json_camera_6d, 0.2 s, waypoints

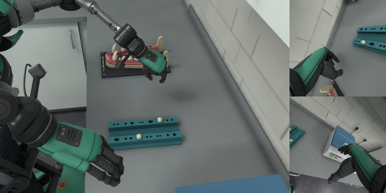R -113 139 530, -3 70 71, 100 5 -1, 96, tips 15 -12 123, 21 106 124, 4 106 125, -13 107 122, -28 104 102. L 43 -67 1016, 8 48 87, -94 -26 23, 15, tips 15 -26 125, 15 -68 126, 6 -43 74, -10 -40 66, -21 -39 60. Camera 800, 3 -70 -71
{"right": {"position": [-0.113, 0.139, 0.530], "rotation": [0.039, -0.709, 0.705, 0.999, 0.047, -0.008], "gripper": 0.096, "thumb": [0.015, -0.012, 0.123], "index": [0.021, 0.106, 0.124], "middle": [0.004, 0.106, 0.125], "ring": [-0.013, 0.107, 0.122], "little": [-0.028, 0.104, 0.102]}, "left": {"position": [0.043, -0.067, 1.016], "rotation": [-0.342, 0.834, -0.433, -0.936, -0.264, 0.232], "gripper": 0.015, "thumb": [0.015, -0.026, 0.125], "index": [0.015, -0.068, 0.126], "middle": [0.006, -0.043, 0.074], "ring": [-0.010, -0.040, 0.066], "little": [-0.021, -0.039, 0.060]}}

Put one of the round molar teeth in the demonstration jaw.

{"right": {"position": [-0.113, 0.139, 0.530], "rotation": [0.040, -0.709, 0.704, 0.999, 0.048, -0.009], "gripper": 0.096, "thumb": [0.015, -0.012, 0.123], "index": [0.021, 0.106, 0.124], "middle": [0.004, 0.106, 0.125], "ring": [-0.013, 0.107, 0.122], "little": [-0.028, 0.104, 0.102]}, "left": {"position": [0.045, -0.054, 1.004], "rotation": [-0.484, 0.786, -0.385, -0.866, -0.364, 0.344], "gripper": 0.015, "thumb": [0.015, -0.025, 0.125], "index": [0.015, -0.067, 0.126], "middle": [0.006, -0.044, 0.074], "ring": [-0.010, -0.040, 0.066], "little": [-0.021, -0.039, 0.059]}}
